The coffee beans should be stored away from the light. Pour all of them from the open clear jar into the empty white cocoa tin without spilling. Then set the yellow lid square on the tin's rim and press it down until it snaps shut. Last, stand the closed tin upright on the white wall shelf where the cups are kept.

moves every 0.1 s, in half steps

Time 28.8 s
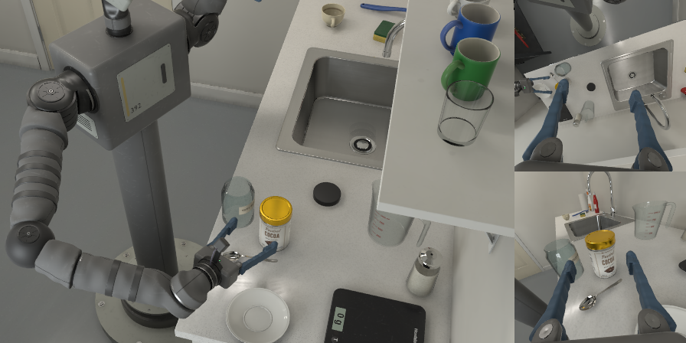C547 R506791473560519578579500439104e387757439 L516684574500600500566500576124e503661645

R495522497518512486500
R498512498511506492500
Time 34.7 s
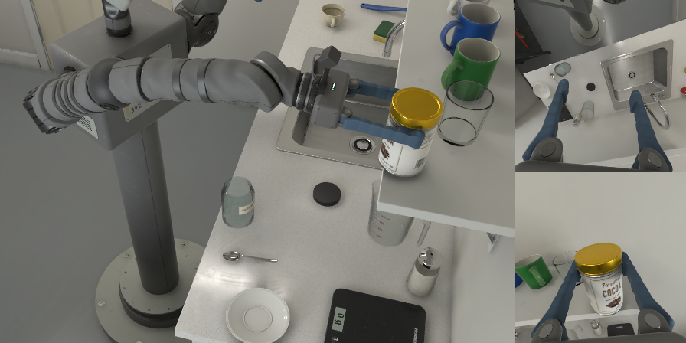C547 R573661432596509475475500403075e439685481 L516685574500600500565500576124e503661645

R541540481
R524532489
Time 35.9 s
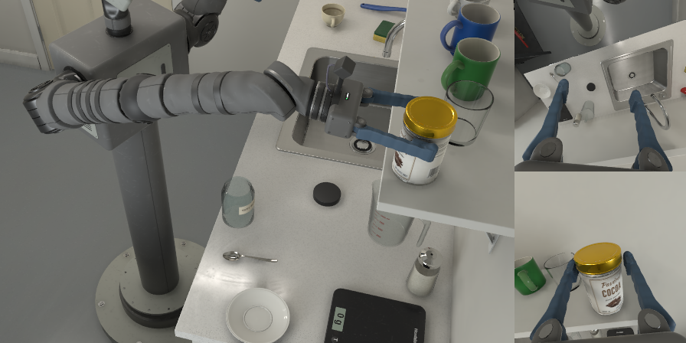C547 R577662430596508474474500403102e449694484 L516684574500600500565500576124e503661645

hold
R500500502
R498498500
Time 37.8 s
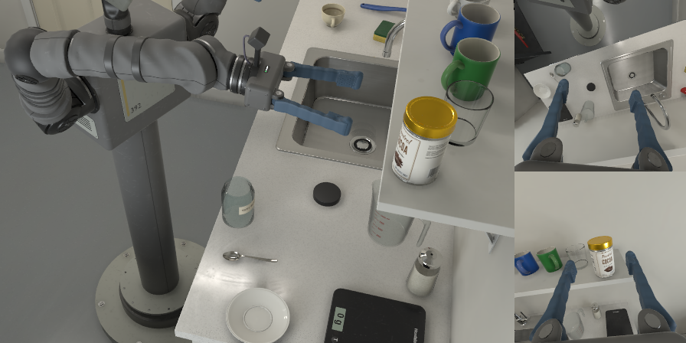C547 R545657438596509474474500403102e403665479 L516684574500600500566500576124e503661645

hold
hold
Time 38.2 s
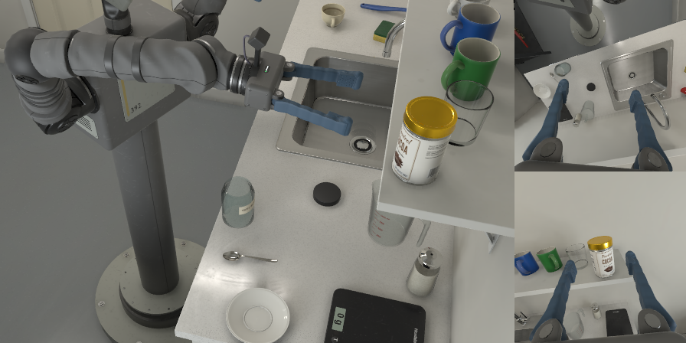C547 R545657438596509474474500403102e403665479 L516684574500600500566500576124e503661645

hold
hold
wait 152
done
